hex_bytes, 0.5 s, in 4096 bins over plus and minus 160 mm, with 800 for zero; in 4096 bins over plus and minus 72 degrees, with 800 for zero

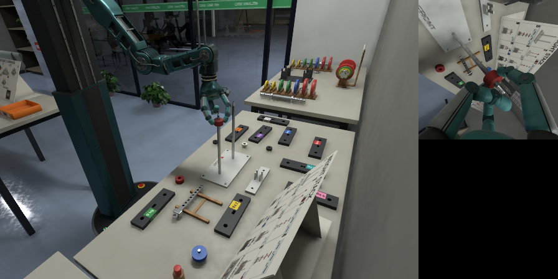R 14 383 780, 17 74 -65, 19 -67 -72, 39, tips 0 30 106, 24 14 155, -23 13 155. Base. Camera 636, -2 51 86, 100 4 0

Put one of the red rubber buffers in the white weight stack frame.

7FF6679C8800800800D68800800800800800800800800800800800800
